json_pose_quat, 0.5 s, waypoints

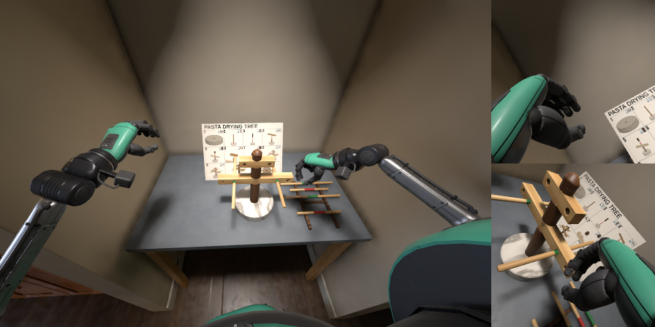R 424 -325 242, 9 13 -99, 89 44 14, 13, tips 15 33 124, 23 61 126, 6 61 125, -10 40 66, -22 39 59. L 547 134 402, 68 -39 -63, -60 19 -77, 20, tips 15 -30 125, 21 -64 125, 4 -64 125, -12 -65 122, -28 -67 109. Base. Head -15 40. Camera 93 -21 673, 72 -19 -67, -25 -97 1
{"right": {"position": [0.424, -0.325, 0.242], "rotation": [0.002, 0.522, 0.849, 0.081], "gripper": 0.013, "thumb": [0.015, 0.033, 0.124], "index": [0.023, 0.061, 0.126], "middle": [0.006, 0.061, 0.125], "ring": [-0.010, 0.040, 0.066], "little": [-0.022, 0.039, 0.059]}, "left": {"position": [0.547, 0.134, 0.402], "rotation": [0.191, -0.503, 0.748, -0.387], "gripper": 0.020, "thumb": [0.015, -0.030, 0.125], "index": [0.021, -0.064, 0.125], "middle": [0.004, -0.064, 0.125], "ring": [-0.012, -0.065, 0.122], "little": [-0.028, -0.067, 0.109]}, "base": [0.000, 0.000, 0.000], "head": [-0.256, 0.706]}

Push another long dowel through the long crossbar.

{"right": {"position": [0.477, -0.450, 0.097], "rotation": [-0.006, 0.748, 0.663, 0.010], "middle": [0.006, 0.060, 0.124], "little": [-0.021, 0.039, 0.060]}, "left": {"thumb": [0.015, -0.029, 0.125], "index": [0.021, -0.065, 0.126], "little": [-0.027, -0.068, 0.109]}}
